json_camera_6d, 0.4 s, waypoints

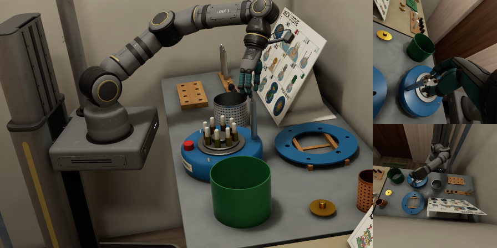R 176 -90 1275, 10 88 46, -59 43 -69, 30, tips 12 18 104, 20 60 105, 5 61 105. Base. Camera 734, -10 -88 -46
{"arm": {"position": [0.176, -0.090, 1.275], "rotation": [0.801, 0.203, -0.563, -0.590, 0.426, -0.686], "gripper": 0.030, "thumb": [0.012, 0.018, 0.104], "index": [0.020, 0.060, 0.105], "middle": [0.005, 0.061, 0.105]}, "base": [0.000, 0.000, 0.000]}

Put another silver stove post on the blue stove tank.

{"arm": {"position": [0.171, -0.136, 1.355], "rotation": [0.971, 0.009, -0.239, -0.215, 0.470, -0.856], "gripper": 0.030, "thumb": [0.013, 0.018, 0.104], "index": [0.020, 0.060, 0.105], "middle": [0.005, 0.061, 0.105]}, "base": [0.000, 0.000, 0.000]}
